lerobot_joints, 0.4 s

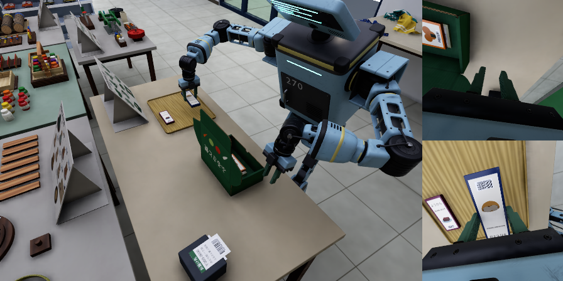R joints 91 86 -85 104 84 -75 -60, 390 -515 96, 0 0 -100, -98 19 0, 54. L joints 100 44 -82 109 70 -84 56, 521 195 163, 25 -4 -97, 14 99 0, 30. Torso joints 446. Base. Camera 1051 527 888, -45 -58 -68, -79 62 -1
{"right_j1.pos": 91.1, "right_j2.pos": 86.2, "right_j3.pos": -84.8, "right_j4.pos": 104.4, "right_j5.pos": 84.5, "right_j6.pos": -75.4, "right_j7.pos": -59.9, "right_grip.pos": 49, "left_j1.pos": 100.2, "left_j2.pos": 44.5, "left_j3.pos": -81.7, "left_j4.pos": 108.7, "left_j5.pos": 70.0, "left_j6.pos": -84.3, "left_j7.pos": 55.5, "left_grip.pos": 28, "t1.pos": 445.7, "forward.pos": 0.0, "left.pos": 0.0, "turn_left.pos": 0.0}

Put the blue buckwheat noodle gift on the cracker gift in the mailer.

{"right_j1.pos": 98.3, "right_j2.pos": 74.1, "right_j3.pos": -88.1, "right_j4.pos": 111.5, "right_j5.pos": 82.0, "right_j6.pos": -81.2, "right_j7.pos": -42.0, "right_grip.pos": 40, "left_j1.pos": 100.4, "left_j2.pos": 44.5, "left_j3.pos": -81.6, "left_j4.pos": 108.9, "left_j5.pos": 70.1, "left_j6.pos": -84.4, "left_j7.pos": 55.6, "left_grip.pos": 27, "t1.pos": 444.9, "forward.pos": -0.1, "left.pos": 0.0, "turn_left.pos": 0.0}
